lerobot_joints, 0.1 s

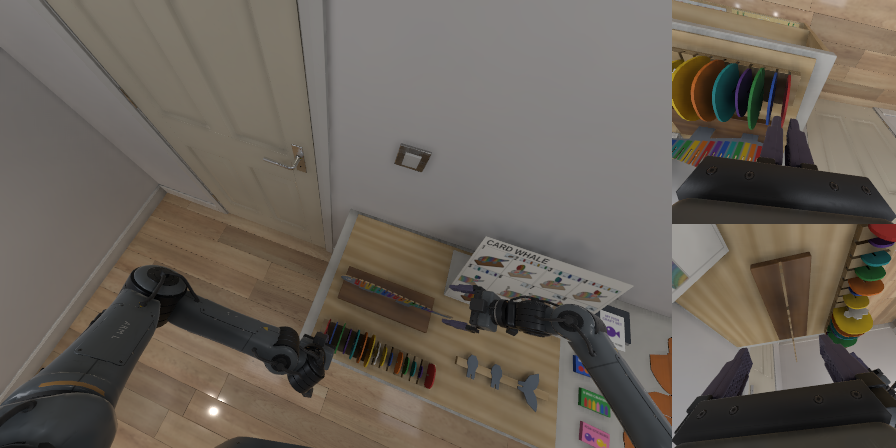R joints -6 55 -18 90 -58 2 8, 348 -323 223, 15 60 -79, -97 24 0, 94. L joints 42 25 -120 106 -16 -69 120, 206 49 157, 33 -8 -94, 24 97 0, 11. Torso joints 772. Base. Camera 218 8 1041, 39 5 -92, 13 -99 0
{"right_j1.pos": -6.3, "right_j2.pos": 54.6, "right_j3.pos": -17.9, "right_j4.pos": 90.2, "right_j5.pos": -58.4, "right_j6.pos": 2.5, "right_j7.pos": 7.7, "right_grip.pos": 100, "left_j1.pos": 42.0, "left_j2.pos": 24.7, "left_j3.pos": -119.9, "left_j4.pos": 106.4, "left_j5.pos": -16.4, "left_j6.pos": -69.2, "left_j7.pos": 120.1, "left_grip.pos": 11, "t1.pos": 772.0, "forward.pos": 0.0, "left.pos": 0.0, "turn_left.pos": 0.0}

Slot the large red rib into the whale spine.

{"right_j1.pos": -6.3, "right_j2.pos": 54.7, "right_j3.pos": -17.9, "right_j4.pos": 90.2, "right_j5.pos": -58.4, "right_j6.pos": 2.4, "right_j7.pos": 7.7, "right_grip.pos": 100, "left_j1.pos": 42.1, "left_j2.pos": 23.8, "left_j3.pos": -121.2, "left_j4.pos": 104.6, "left_j5.pos": -14.9, "left_j6.pos": -68.2, "left_j7.pos": 119.9, "left_grip.pos": 11, "t1.pos": 771.9, "forward.pos": 0.0, "left.pos": 0.1, "turn_left.pos": 0.0}
